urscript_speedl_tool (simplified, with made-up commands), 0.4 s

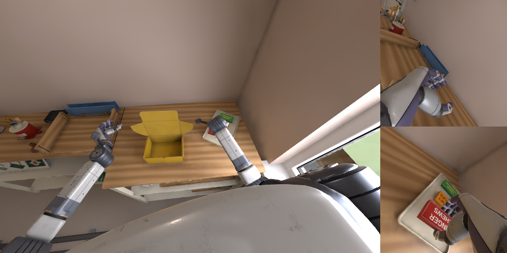R 174 663 454, 13 99 -5, 38 0 93, 46, tips 15 15 124, 21 76 125, 4 76 125, -13 76 122, -27 72 109. L -418 558 439, 32 26 91, 94 0 -33, 44, tips 15 -17 125, 21 -76 125, 4 -76 126, -13 -77 121, -27 -79 109. Base. Head -18 53. Camera 739, 0 80 60, 100 0 0

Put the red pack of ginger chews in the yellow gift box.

right: speedl(in_tool([0.065, -0.086, -0.051, -0.12, 0.00, -0.81]), a=5)
right: rq_move(172)
right: set_thumb([0.000, 0.000, 0.000])
right: set_index([0.000, 0.000, 0.000])
right: set_middle([0.000, 0.000, 0.000])
right: set_ring([0.000, 0.000, 0.000])
right: set_little([0.000, 0.000, 0.000])
left: speedl(in_tool([0.000, 0.000, 0.000, 0.00, 0.00, 0.00]), a=5)
left: rq_move(137)
left: set_thumb([0.000, 0.000, 0.000])
left: set_index([0.000, 0.000, 0.000])
left: set_middle([0.000, 0.000, 0.000])
left: set_ring([0.000, 0.000, 0.000])
left: set_little([0.000, 0.000, 0.000])
set_base([0.000, 0.000, 0.000])
set_head([0.00, 0.00])
